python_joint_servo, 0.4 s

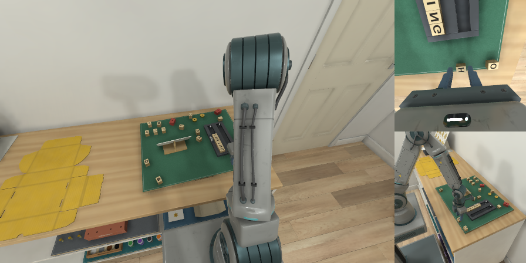R joints 1 26 -24 132 25 25 -49, 398 -137 56, 0 0 -100, 5 -100 0, 36. Torso joints 506. Base. Camera 2 134 718, 68 -14 -72, -20 -98 0
arm.servo_j([0.023, 0.462, -0.414, 2.312, 0.442, 0.435, -0.855])
arm.gripper.move(0.036)
torso.move(0.506)
base.move(0.000, 0.000, 0.000)

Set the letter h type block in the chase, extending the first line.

arm.servo_j([0.065, 0.497, -0.372, 2.313, 0.472, 0.395, -0.894])
